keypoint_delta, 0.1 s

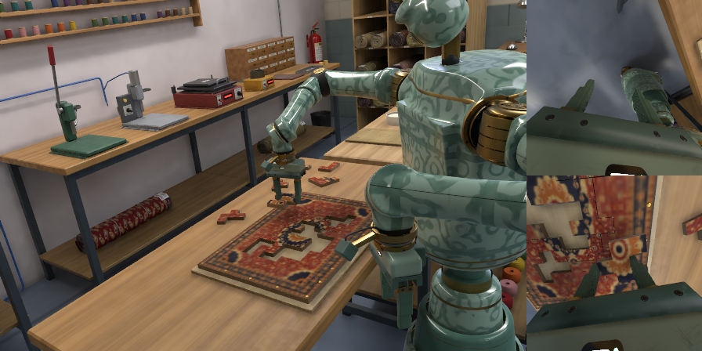R 10 568 1270, -1 100 0, -89 -1 45, 54. L 163 497 627, 1 100 0, -8 0 100, 69. Base. Camera 1511, -4 36 93, 99 12 0

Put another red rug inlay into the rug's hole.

R523503447491500501512501499 L500500500 B500500500
